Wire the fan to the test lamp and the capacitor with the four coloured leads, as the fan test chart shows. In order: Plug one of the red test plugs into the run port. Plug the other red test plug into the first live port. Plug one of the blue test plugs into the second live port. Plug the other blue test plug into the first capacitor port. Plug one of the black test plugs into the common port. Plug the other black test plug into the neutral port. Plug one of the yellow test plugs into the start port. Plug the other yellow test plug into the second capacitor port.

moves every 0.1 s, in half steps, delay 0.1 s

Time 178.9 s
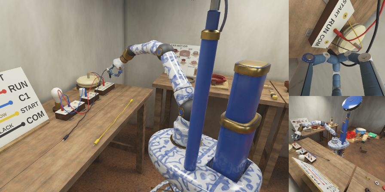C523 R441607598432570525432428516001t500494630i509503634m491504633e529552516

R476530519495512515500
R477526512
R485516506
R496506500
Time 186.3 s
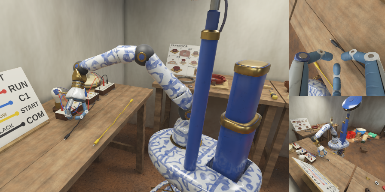C523 R417622454490582443511557581023t500481633i517509633m483510632e500547473

R498522492
R501508497
hold
hold
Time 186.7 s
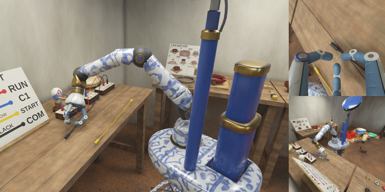C523 R416627452490580441514560579023t500481633i517509633m483510632e498550474

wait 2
R497512490
R492526479
R491536473
R494536474
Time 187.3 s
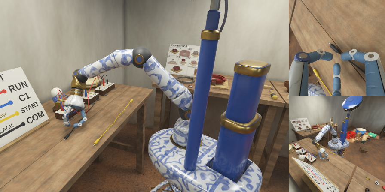C523 R415629450490580441514560579023t500481633i517509633m483510632e497551473

R496528481498500501500
R499518491t500503500i497499500m502499500
R501510497t500506500i495498500m504498500
Rm504498500
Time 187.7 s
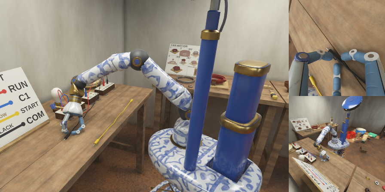C523 R414636446489579440514561578022t500481633i516509633m483510632e494553472

R500506500t500505500i495498500m504498500
Rt500504500i495498500m504498500
R500506500t500499500i495498500m504498500
Rt500499500i495498500m504498500
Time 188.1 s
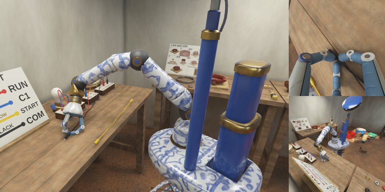C523 R414636445489580440513561578011t500487633i511506633m487506632e494553472

R500506500i495498500m504498500
Ri495498500m500501500
Rt500502499i498499498m503500498
Rt500505498i494497495m507498496
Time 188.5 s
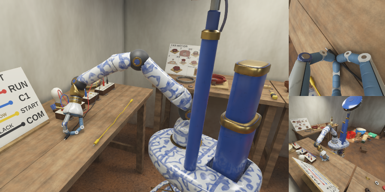C523 R414636446489579440514561578007t500486633i507504633m489504633e494553472

R499502498t500504498m507498497
R500488500502500499500t500504498m507498496
R499470503505498501500t500503498i493497494m508497495
R499452510516490507500t500503499i492497494
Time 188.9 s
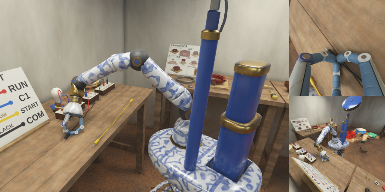C523 R414635445490580441514560579004t500489631i508503633m490504633e495553472

R501444518527484510500t500503499i491497493m509497494
R501440529535482512500i490496493m509497494
R500436539540478513500t500503499i489496492m510496493
R501438548541478515500t500503499i488495492m511496493
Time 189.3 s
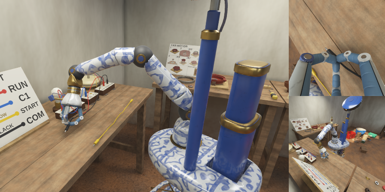C523 R414624450489589455502545589002t500491630i508502633m490504633e499547468

R501444556541478515500t500504498i488495491m512495492
R500452566541478515500i487495490m513495491
R497458569543478514500t500505497i486494489
R498462574543476514500t500506497i485494489m514495490
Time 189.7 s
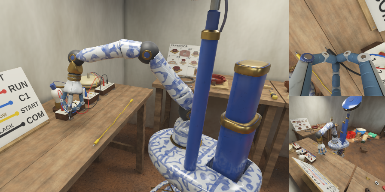C523 R414612463484597482482515597002t500491630i508502633m491503633e505542464

R497468576541476515500i484493488m515494489
R496476579541478515500t500507496
R496482579541478515500i484493487m515494488
R492488577541478515500
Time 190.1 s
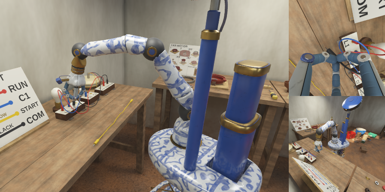C523 R413605480474596509466482592001t500492630i508502634m491503633e510538462

R490494576541478515500m516494488
R488504573543478514500
R488510570543478514500i483493487
R484518563541478515500
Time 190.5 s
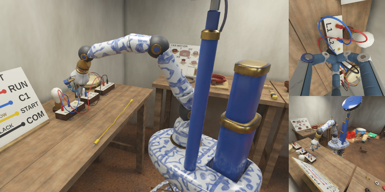C523 R411603498460586533455451575001t500492630i508502634m491503634e514536461

R482524555540478516500
R479530543534480514500t500507495
R477532532527486510500
R479534524515492505500
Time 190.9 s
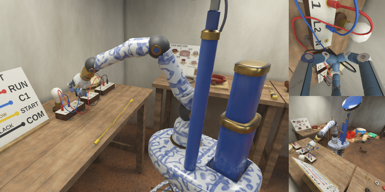C523 R406607511445569548452428549001t500492630i508502634m491503634e514536459

R481530516
R489518509501500502500
hold
hold
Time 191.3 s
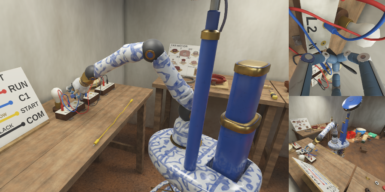C523 R402613514442564550452423543001t500492630i508502634m491503634e508539457

hold
hold
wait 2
R502504492504500502500
R502508485508500505500
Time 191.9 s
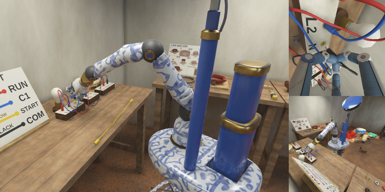C523 R402613514442564550452423542001t500492630i508502634m491503634e508540457

R500508488505500504500
R499506498
R499508505
R498508508
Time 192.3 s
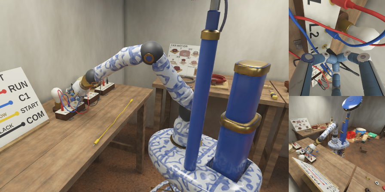C523 R402615512440561552454421540001t500492630i508502634m491503634e507541451

R499506510
R500506507
R499506503
R499506503
